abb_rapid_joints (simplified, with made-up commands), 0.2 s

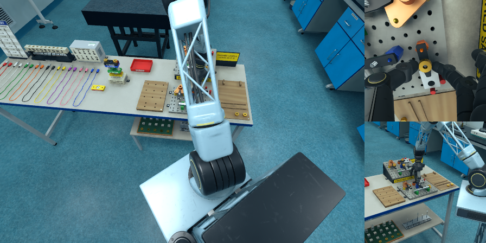R joints 16 44 -24 108 30 34 -3, 589 -355 71, 0 0 -100, 57 -82 0, 24, tips 0 -25 175, 30 94 176, 0 22 178, -30 98 175. Torso joints 626. Camera -2 165 877, 44 -29 -85, -55 -83 0
MoveAbsJ [15.7,44.4,-23.6,107.8,30.2,33.9,-3.3], v10, fine, tool0;
g_MoveTo 23.8;
Set_thumb [0.0,-24.7,175.4];
Set_index [30.3,94.0,176.0];
Set_middle [0.0,22.4,177.9];
Set_ring [-30.3,98.2,175.4];
Set_torso [626.0];

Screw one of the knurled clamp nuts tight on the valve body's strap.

MoveAbsJ [15.4,43.1,-24.4,108.1,29.5,34.9,-3.0], v80, fine, tool0;
g_MoveTo 33.9;
Set_thumb [0.0,-31.8,175.4];
Set_index [30.3,106.0,171.0];
Set_middle [0.0,29.4,177.9];
Set_ring [-30.3,108.2,169.4];
